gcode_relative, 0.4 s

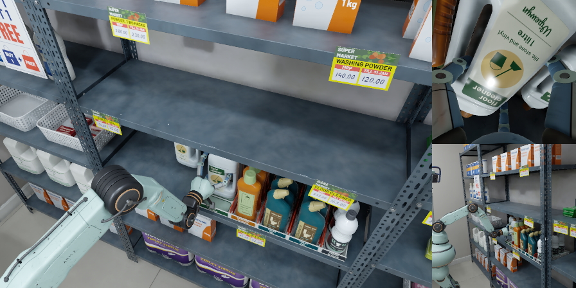R 724 -203 137, 100 -5 0, 5 100 -4, 129, tips 0 -65 146, 66 38 147, -66 38 147. Base. Camera -35 -556 1071, 66 30 -69, 42 -91 0

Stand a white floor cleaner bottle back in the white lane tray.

G91 G1 X-5.9 Y0.3 Z-0.1 A0.0 B0.0 C0.0 S129.6
M100 (thumb) 0.0 -1.6 -0.8
